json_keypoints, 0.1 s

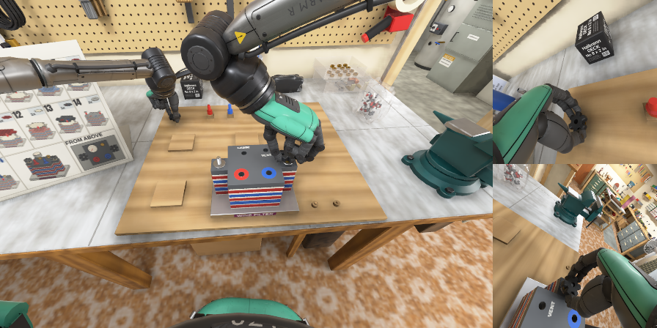R 370 -63 138, -2 -9 -100, -1 -100 9, 24, tips 12 27 124, 24 66 125, 6 68 125, -10 41 57, -22 41 51. L 641 277 32, 2 3 -100, -82 -57 -3, 27, tips 15 -27 124, 23 -69 125, 6 -69 125, -10 -42 56, -22 -41 51. Base. Head 3 44. Camera 113 5 394, 66 4 -75, 5 -100 0
{"right": {"points": [371.9, -52.0, 257.8, 370.1, -40.6, 136.4, 369.6, -84.6, 140.3], "thumb": [12.1, 27.3, 123.6], "index": [23.8, 65.5, 124.7], "middle": [5.9, 67.5, 124.7], "ring": [-9.6, 41.2, 56.6], "little": [-21.8, 41.5, 51.4]}, "left": {"points": [638.6, 273.7, 152.4, 622.3, 263.6, 31.7, 660.4, 290.2, 33.3], "thumb": [15.3, -27.3, 123.7], "index": [23.4, -69.1, 124.9], "middle": [5.8, -68.6, 124.8], "ring": [-9.7, -42.1, 56.4], "little": [-21.9, -41.5, 51.2]}, "base": [0.0, 0.0, 0.000], "head": [0.054, 0.766]}

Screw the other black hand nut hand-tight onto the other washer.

{"right": {"points": [379.9, -55.1, 257.5, 380.1, -52.6, 136.8, 366.9, -75.3, 139.2], "thumb": [21.6, 54.1, 114.7], "index": [22.1, 53.8, 121.4], "middle": [5.1, 53.2, 119.5], "ring": [-10.2, 42.7, 55.7], "little": [-21.3, 41.1, 52.0]}, "left": {"points": [640.1, 273.1, 151.3, 629.9, 267.4, 30.9, 655.4, 285.2, 31.9], "thumb": [17.4, -51.6, 115.3], "index": [22.0, -56.3, 121.2], "middle": [5.7, -56.4, 119.9], "ring": [-9.9, -41.9, 56.4], "little": [-21.2, -40.6, 51.9]}, "base": [0.1, 0.0, 0.000], "head": [0.053, 0.764]}
